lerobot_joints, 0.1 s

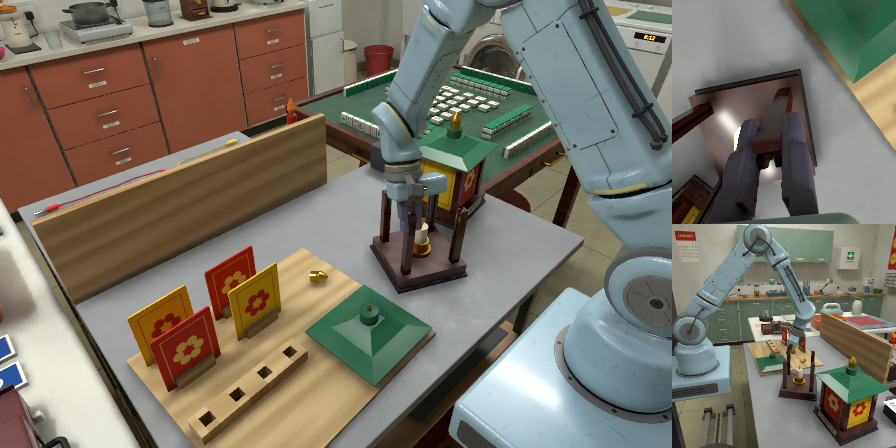R joints -4 36 -10 117 2 56 -10, 449 -1 156, -31 14 -94, 41 91 0, 15. Torso joints 584. Base. Camera 32 543 665, 60 -53 -60, -67 -74 -2
{"j1.pos": -4.1, "j2.pos": 35.6, "j3.pos": -10.1, "j4.pos": 117.0, "j5.pos": 1.8, "j6.pos": 56.2, "j7.pos": -9.6, "grip.pos": 21, "t1.pos": 583.8, "forward.pos": 0.0, "left.pos": 0.0, "turn_left.pos": 0.0}

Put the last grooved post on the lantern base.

{"j1.pos": -3.8, "j2.pos": 37.2, "j3.pos": -9.7, "j4.pos": 117.3, "j5.pos": 3.1, "j6.pos": 54.0, "j7.pos": -9.6, "grip.pos": 0, "t1.pos": 583.5, "forward.pos": 0.0, "left.pos": -0.1, "turn_left.pos": 0.0}
